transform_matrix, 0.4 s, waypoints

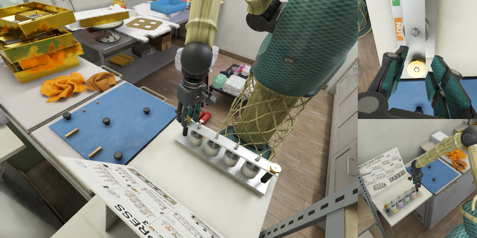R 718 -158 120, -1 0 -100, 97 -24 -1, 40. Camera 1092 81 567, -56 -42 -72, -65 76 7
matrix: 0.243 0.970 -0.008 0.718 0.970 -0.243 -0.005 -0.158 -0.007 -0.007 -1.000 0.120; gripper: 0.040

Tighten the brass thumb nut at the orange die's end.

matrix: -0.600 0.800 -0.012 0.717 0.800 0.600 -0.007 -0.159 0.001 -0.014 -1.000 0.119
